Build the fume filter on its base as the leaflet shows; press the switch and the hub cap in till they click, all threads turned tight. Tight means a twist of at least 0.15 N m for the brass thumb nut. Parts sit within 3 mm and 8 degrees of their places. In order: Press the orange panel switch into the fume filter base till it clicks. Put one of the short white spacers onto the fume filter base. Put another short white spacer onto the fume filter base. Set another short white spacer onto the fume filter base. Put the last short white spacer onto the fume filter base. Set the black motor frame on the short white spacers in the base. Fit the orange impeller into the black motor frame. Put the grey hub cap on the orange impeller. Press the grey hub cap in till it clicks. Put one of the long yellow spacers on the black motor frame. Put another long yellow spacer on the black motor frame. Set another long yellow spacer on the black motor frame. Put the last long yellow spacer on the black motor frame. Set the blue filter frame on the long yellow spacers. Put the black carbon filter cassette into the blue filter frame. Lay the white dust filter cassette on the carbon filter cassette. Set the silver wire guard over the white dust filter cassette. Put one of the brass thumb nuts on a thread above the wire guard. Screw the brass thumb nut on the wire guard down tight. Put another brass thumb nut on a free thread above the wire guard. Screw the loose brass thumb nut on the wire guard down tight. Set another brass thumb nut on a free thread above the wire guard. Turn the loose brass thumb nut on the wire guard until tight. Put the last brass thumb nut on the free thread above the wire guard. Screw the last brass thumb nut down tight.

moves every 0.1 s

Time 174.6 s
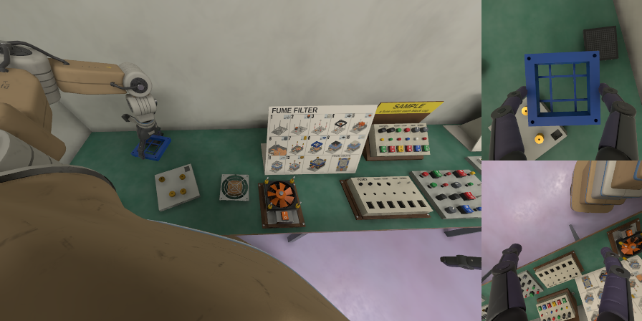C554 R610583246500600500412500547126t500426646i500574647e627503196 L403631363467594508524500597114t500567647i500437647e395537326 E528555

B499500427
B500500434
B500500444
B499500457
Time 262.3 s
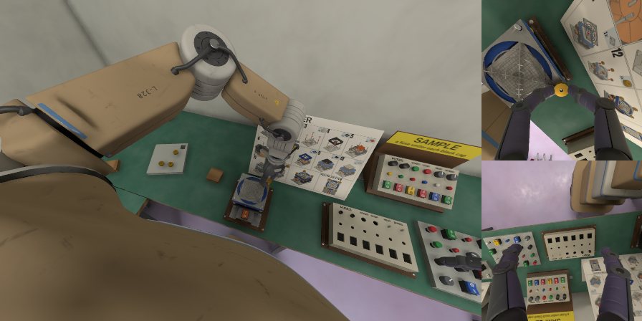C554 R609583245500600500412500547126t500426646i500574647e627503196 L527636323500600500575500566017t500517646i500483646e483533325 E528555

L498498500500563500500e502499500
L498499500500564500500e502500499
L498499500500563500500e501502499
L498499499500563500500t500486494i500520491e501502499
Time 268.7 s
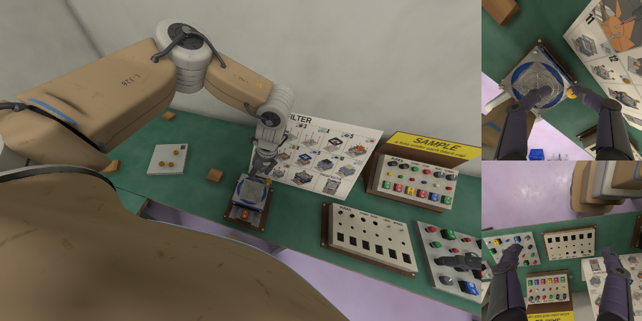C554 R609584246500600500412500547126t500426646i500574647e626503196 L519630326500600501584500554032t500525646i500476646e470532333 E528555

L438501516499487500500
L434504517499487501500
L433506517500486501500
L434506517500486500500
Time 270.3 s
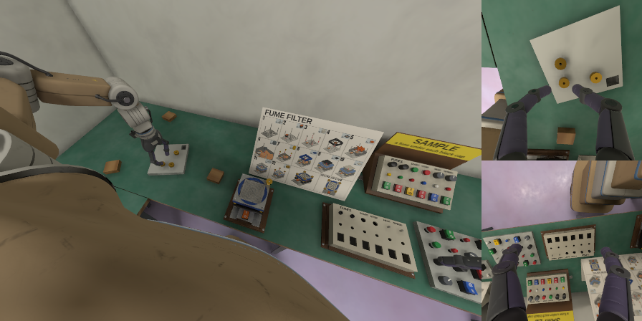C554 R610584246500600500412500547126t500426646i500574647e628504196 L416641354500600500524500597033t500525646i500475647e388539320 E528555

L478511505500496500500
L489510503501497500500
L496508500
L499505499
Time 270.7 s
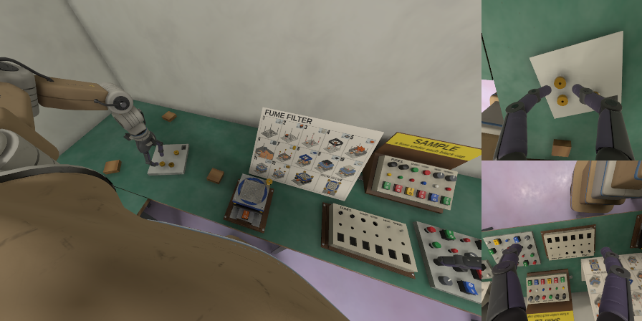C554 R610584246500600500412500547126t500426646i500574647e628504196 L407646356501600500518500598033t500525646i500475647e388540320 E528555

hold
hold
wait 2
L501498498
L502498498
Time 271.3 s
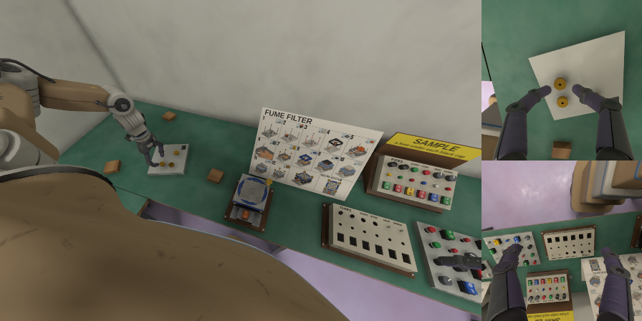C554 R610584246500600500412500547126t500426646i500574647e628504196 L407647356500600500518500598033t500525646i500475647e388541320 E528555

L502498498
hold
hold
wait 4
Re498504500 L500504498e501507501
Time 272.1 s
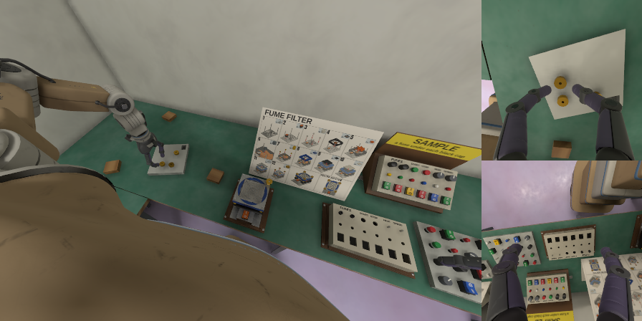C554 R610584246500600500412500547126t500426646i500574647e628504196 L408647356500600500518500598033t500525646i500475647e388541320 E528555

L500509497499500501500e503509502
L500511497
L500509498500500500500t500496500i500505500
L500508498
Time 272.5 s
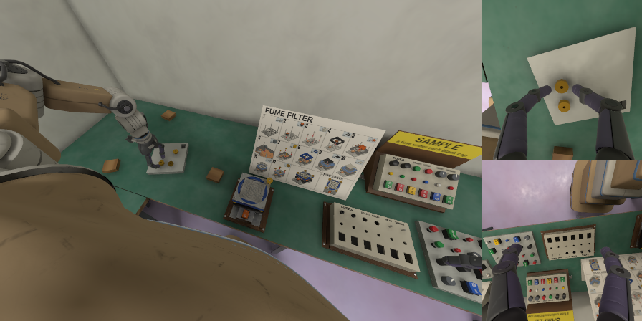C554 R610582246500600500412500547126t500426646i500574647e627503196 L408649356500600499518501598033t500525646i500475647e389542321 E528555

L500505499t500496500i500505500
Lt500496500i500505500
Lt500496500i500505500
Lt500496500i500505500
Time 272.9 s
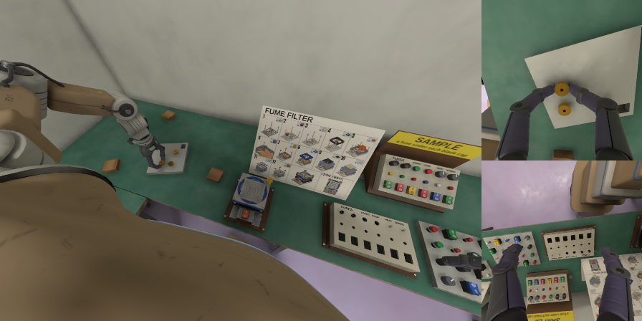C554 R610582246500600500412500547126t500426646i500574647e627503196 L408651355500600499518501598022t500520646i500481647e390542321 E528555

Lt500497499i500505498
Lt500492497i500513495
Lt500486494i500521491
Lt500485494i500521491
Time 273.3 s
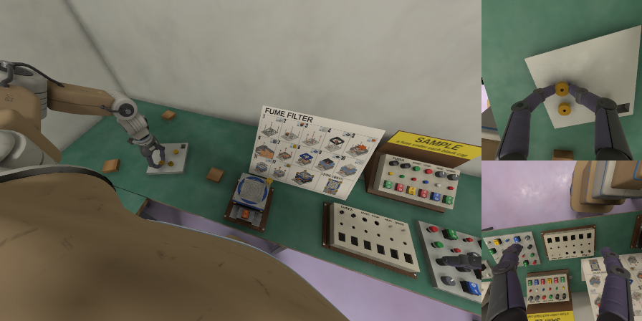C554 R610582246500600500412500547126t500426646i500574647e627503196 L408651355500600500518500598018t500518646i500483646e390542321 E528555

L501493498t500485494i500522491
L502487498500499500500
L507480495500495500500
L515476490500489500500
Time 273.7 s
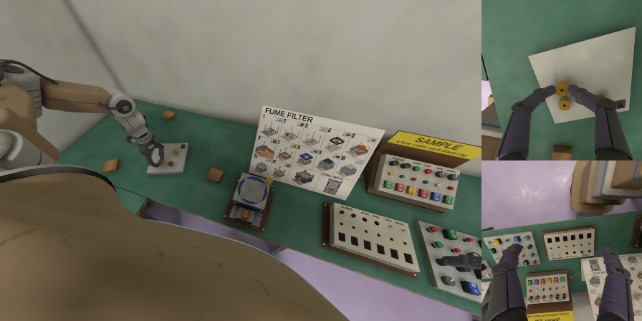C554 R610582246500600500412500547126t500426646i500574647e627503196 L409647355500600500515500599017t500518646i500484646e388541320 E528555

L528475484500480500500
L539477478500473500500
L548481472500466500500
L553484470500462500500
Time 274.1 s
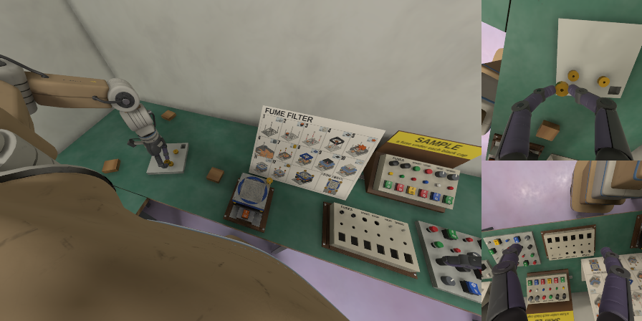C554 R610582246500600500412500547126t500426646i500574647e627503196 L424638347500600501479499598017t500518646i500484646e387539319 E528555

L556486468499459500500e525497523
L557487468499458500500e534496528
L558487467499458500500
L557487467499458499500
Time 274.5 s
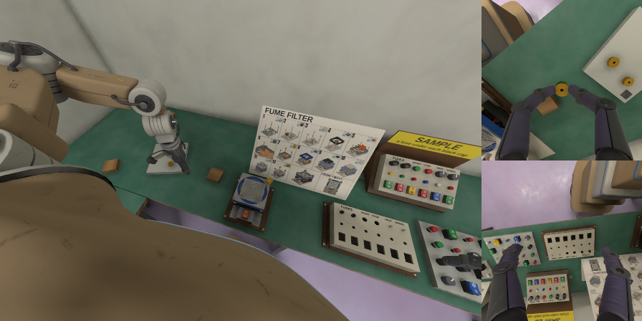C554 R610582246500600500412500547126t500426646i500574647e627503196 L447633334499600500429499571017t500518646i500484646e401538330 E528555

L557487467500458499500e558498527
L556487468500459499500e566491524
L555487468499459500500e573484519
Re500501501 L554488468499459500500e574484511
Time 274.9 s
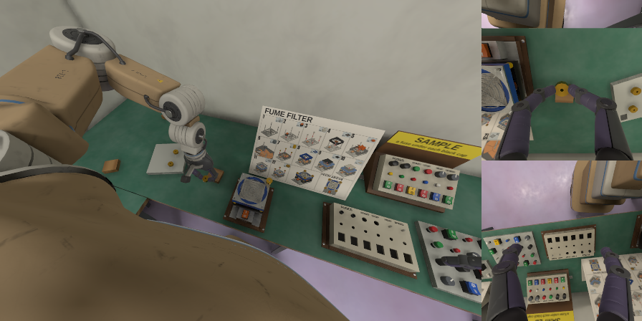C554 R610582246500600500412500547126t500426646i500574647e627503196 L470628321500600501402500521017t500518646i500484646e427535339 E528555

Re500501502 L550489470499462500500e568489503
L545492473500466499500e560491496
L537496478500472499500e548491494
L528500483500478499500e536496493
